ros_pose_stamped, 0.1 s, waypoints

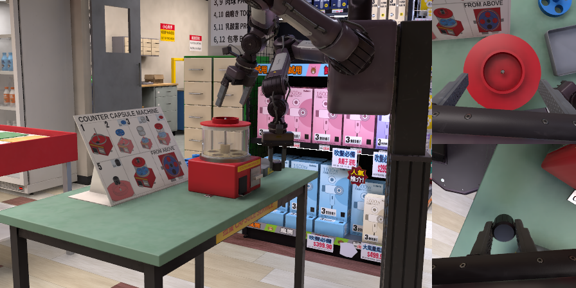R 316 -138 63, 0 0 -100, 95 30 0, 33. L 447 33 302, 38 -19 -90, -45 -89 0, 110. Base. Camera 66 1577 420, 27 -95 -16, -96 -27 1
right_pose: {position: {x: 0.3161, y: -0.1376, z: 0.0633}, orientation: {x: -0.592, y: -0.806, z: 0.000, w: 0.003}}
right_gripper: {position: 0.0328}
left_pose: {position: {x: 0.4471, y: 0.0325, z: 0.3017}, orientation: {x: 0.949, y: -0.228, z: 0.214, w: 0.050}}
left_gripper: {position: 0.1100}
base: {forward: 0.0000, left: 0.0000, turn_left: 0.000}

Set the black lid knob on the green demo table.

right_pose: {position: {x: 0.3141, y: -0.1381, z: 0.0213}, orientation: {x: -0.605, y: -0.796, z: -0.002, w: 0.002}}
right_gripper: {position: 0.0249}
left_pose: {position: {x: 0.4470, y: 0.0341, z: 0.3019}, orientation: {x: 0.949, y: -0.228, z: 0.213, w: 0.051}}
base: {forward: 0.0001, left: -0.0005, turn_left: 0.000}
